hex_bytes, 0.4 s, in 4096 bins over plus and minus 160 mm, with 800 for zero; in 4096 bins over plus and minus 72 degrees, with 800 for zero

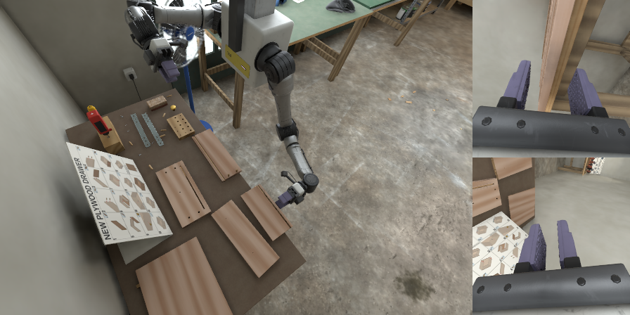R -188 470 604, 54 43 -73, 46 -87 -18, 19. L 245 913 345, -84 0 -55, 0 100 0, 50. Base. Camera 1700, 4 85 53, 100 -5 0

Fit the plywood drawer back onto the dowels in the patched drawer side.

800800800800800800CD47DF7FD9C88008087FE775800800800
